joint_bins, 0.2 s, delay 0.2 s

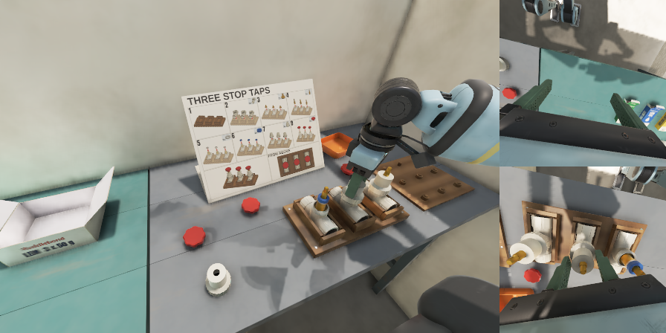R joints 122 76 -81 114 94 -98 16, 444 -402 908, 0 0 -100, -38 92 0, 46. L joints 140 64 -80 134 -66 103 -106, 349 260 995, 0 0 -100, 0 100 0, 110. Torso joints 333. Base. Camera 218 -32 1246, 73 -29 -62, -37 -93 0

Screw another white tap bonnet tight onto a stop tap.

123 129 134 129 127 127 46 106 128 128 128 128 128 128 128 255 128 128 128 128
